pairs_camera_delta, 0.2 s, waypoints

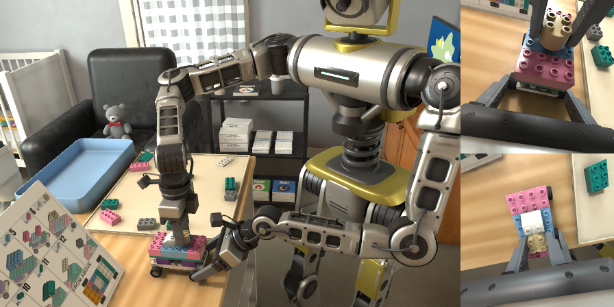R -114 194 899, 6 88 47, 19 -47 86, 30. L -67 265 927, -71 54 44, 18 -47 87, 89. Base. Camera 686, -6 -88 -47

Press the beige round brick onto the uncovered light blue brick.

R: position x=+0 y=+4 z=+2 grip=-10 | L: position x=+0 y=+2 z=+1 rotation rx=+0.0 ry=+0.1 rz=-0.2 grip=-19 | base forward=+0 left=+0 turn_left=+0.0
